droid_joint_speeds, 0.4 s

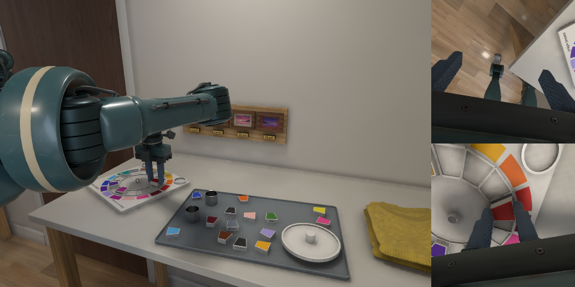R joints 87 45 -103 89 -92 75 69, 503 -246 41, 0 0 -100, -41 -91 0, 30. L joints 103 35 -93 89 -79 95 -126, 499 161 222, 0 0 -100, 0 -100 0, 110. Torso joints 396. Base. Camera -356 -425 450, 95 -2 -32, -3 -100 -2

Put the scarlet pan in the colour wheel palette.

[-0.04, -0.02, -0.01, -0.03, -0.02, -0.04, 0.00, 0.75, 0.00, 0.00, 0.00, 0.00, 0.00, 0.00, 0.00, 0.00, 0.000, 0.000, 0.000, 0.000]
